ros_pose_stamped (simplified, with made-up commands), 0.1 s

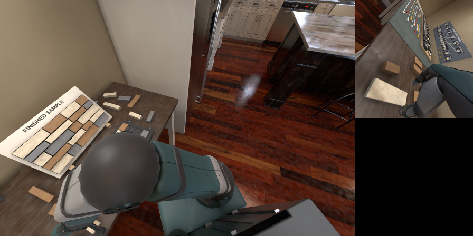R 134 536 901, 37 15 -92, -36 93 0, 38, tips 15 11 124, 15 83 125, 6 44 74. Base. Camera 10 149 1573, 57 -20 -80, -33 -94 0
pose: {position: {x: 0.1343, y: 0.5361, z: 0.9011}, orientation: {x: -0.177, y: 0.963, z: 0.039, w: 0.202}}
gripper: {position: 0.0380}
thumb: {thumb_x: 0.0150, thumb_y: 0.0106, thumb_z: 0.1244}
index: {index_x: 0.0149, index_y: 0.0832, index_z: 0.1255}
middle: {middle_x: 0.0065, middle_y: 0.0440, middle_z: 0.0737}
base: {forward: 0.0000, left: 0.0000, turn_left: 0.000}

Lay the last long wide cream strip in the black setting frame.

pose: {position: {x: 0.1343, y: 0.5362, z: 0.8900}, orientation: {x: -0.176, y: 0.963, z: 0.039, w: 0.202}}
gripper: {position: 0.0382}
thumb: {thumb_x: 0.0151, thumb_y: 0.0101, thumb_z: 0.1244}
index: {index_x: 0.0150, index_y: 0.0834, index_z: 0.1255}
middle: {middle_x: 0.0065, middle_y: 0.0441, middle_z: 0.0735}
base: {forward: -0.0001, left: 0.0000, turn_left: 0.000}
